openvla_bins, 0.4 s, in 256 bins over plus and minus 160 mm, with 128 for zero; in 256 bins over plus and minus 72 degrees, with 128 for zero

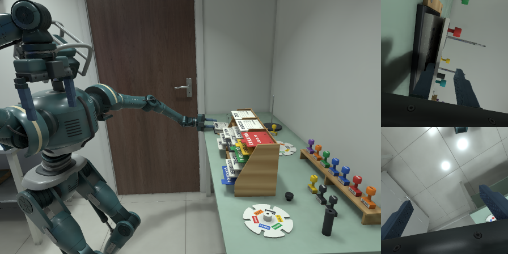R -339 -46 610, 4 94 33, 33 -33 88, 110. L 166 -23 1679, 100 7 2, 7 -94 -33, 33. Base. Camera 594, -4 -94 -33

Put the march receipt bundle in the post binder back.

128 128 128 128 128 128 255 99 130 108 128 128 128 35 128 128 128
